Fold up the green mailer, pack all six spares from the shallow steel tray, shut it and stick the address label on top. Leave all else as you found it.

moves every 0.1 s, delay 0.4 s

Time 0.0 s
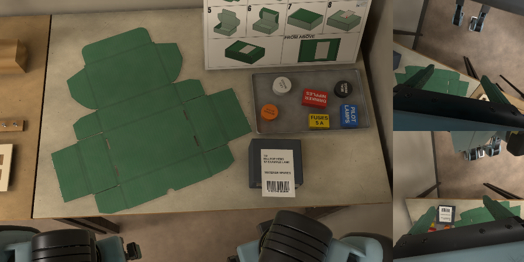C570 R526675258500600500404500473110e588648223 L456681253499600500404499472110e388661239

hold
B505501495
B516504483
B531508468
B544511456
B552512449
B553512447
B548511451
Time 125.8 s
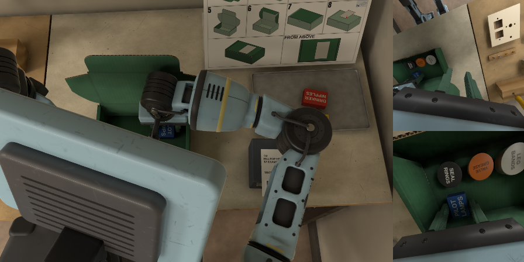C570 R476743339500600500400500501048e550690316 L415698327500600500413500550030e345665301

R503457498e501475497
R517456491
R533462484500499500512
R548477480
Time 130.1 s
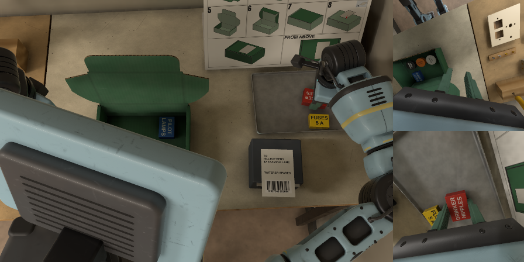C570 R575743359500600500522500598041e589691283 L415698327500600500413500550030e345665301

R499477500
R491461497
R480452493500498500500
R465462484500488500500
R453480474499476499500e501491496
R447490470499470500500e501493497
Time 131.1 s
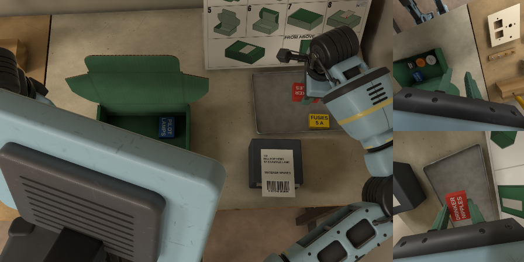C570 R557722351501600501497499600041e589684282 L415698327500600500413500550030e345665301

R444493470499467501500e486491517
R443494472499467500500e479488523
R442495476499467500500e473490528
R440496489499467501500e463491534
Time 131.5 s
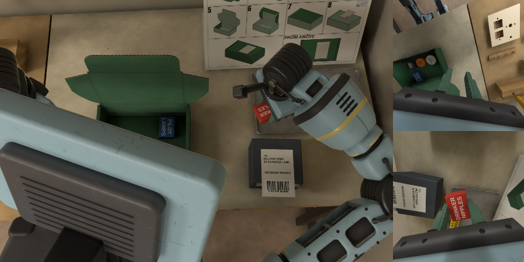C570 R536719339501600501456500590041e587683285 L415698327500600500413500550030e345665301

R438497502500467501500
R437499509500468501500
R438500512500470500500
R439499513500478500500
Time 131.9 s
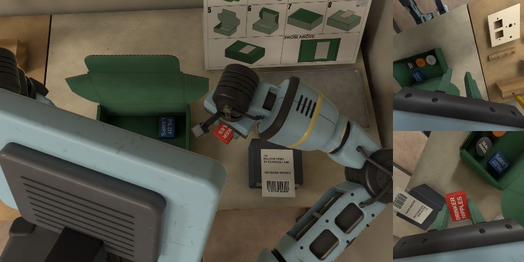C570 R511716328501600500418500557041e578678295 L415698327500600500413500550030e345665301

R438499513501488501500e443495521
R438499513501495501500e442493515
R440502512e441495511
R451517510e455505507
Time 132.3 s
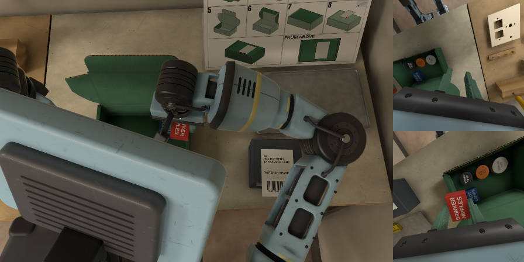C570 R483716331501600499401501512041e556677311 L415698327500600500413500550030e345665301

R466533508
R483541505
R495539503
R500539501
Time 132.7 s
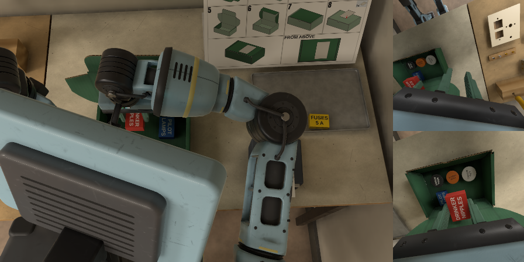C570 R456716337501600499400501500041e530674319 L415698327500600500413500550030e345665301

R501537500
R501527500
R501515500
R500506500
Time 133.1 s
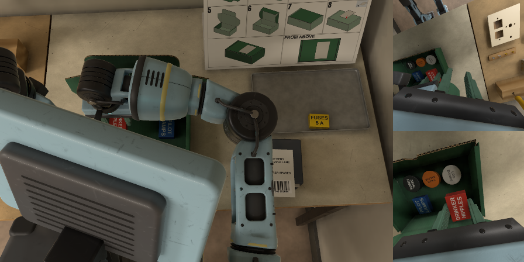C570 R447734339500600500400500500041e522685321 L415698327500600500413500550030e345666301

hold
hold
R500501500500500500514
R500501500500500500509
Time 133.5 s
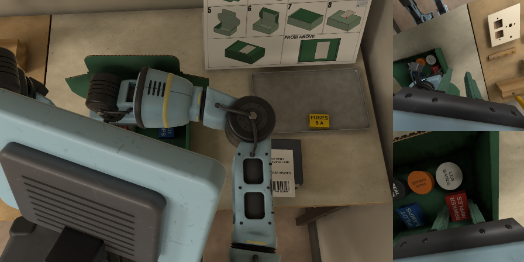C570 R447743339500600500400500500041e522689321 L415698327500600500413500550030e345666301

hold
hold
R500494500
R500485500
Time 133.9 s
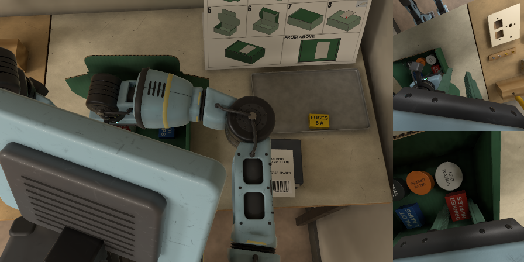C570 R447744339500600500400500500048e522689321 L415698327500600500413500550030e345666301

R500472500
R500457500
R511451496
R529455489e527475494
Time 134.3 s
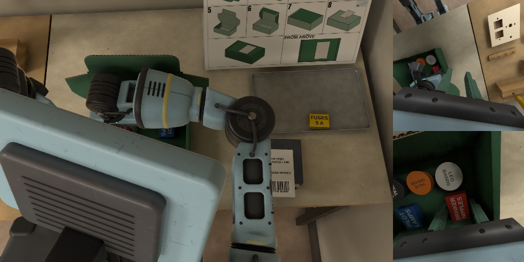C570 R447743339500600500400500500050e522689321 L415698327500600500413500550030e345666301

R547469486500500500505e546482491
R560485487
R567497488499506500497
R568500488499516500500
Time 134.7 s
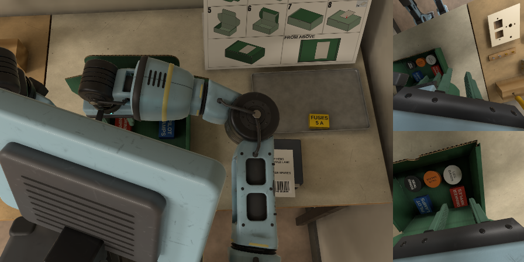C570 R449726338500600500400500500050e524680320 L415698327500600500413500550030e345666301

R568501488499525499500e562503471
R569501488499530499500e560501464
R569502492499533499500
R569504499499534500500
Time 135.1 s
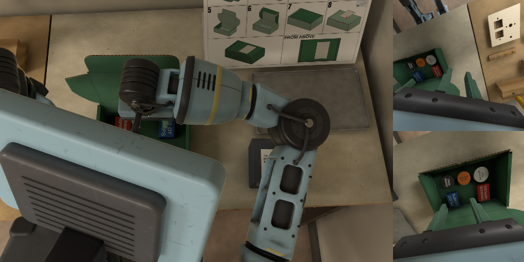C570 R477717332499600501400499507052e554677312 L415698327500600500413500550030e345666301

R567506507499534500500
R566509514499534499500e535511461
R565510519499533499500e527508465
R565510520500533500500e521508469
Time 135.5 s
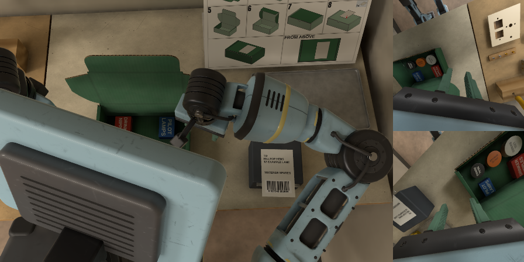C570 R503718327500600501411500545052e573678299 L415698327500600500413500550030e345666301

R566510520500533500500e517510473
R565509520500533499500e512508479
R564512520500530499500e508506485
R564516519500524500500e506505487
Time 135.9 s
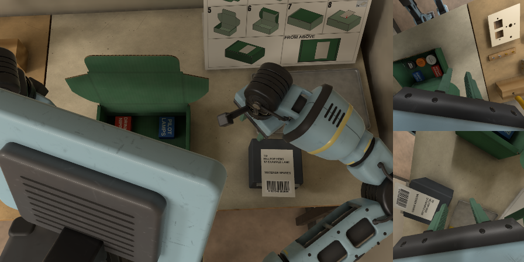C570 R532721332500600500445500583052e589683282 L415698327500600500413500550030e345665301

R551517514500515500500
R529514507501506499500
R510509503
hold
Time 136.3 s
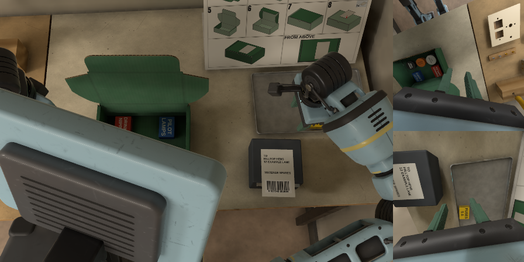C570 R561725340500600500491500600052e595687272 L415698327500600500413500550030e345665301

hold
R500500500
hold
hold
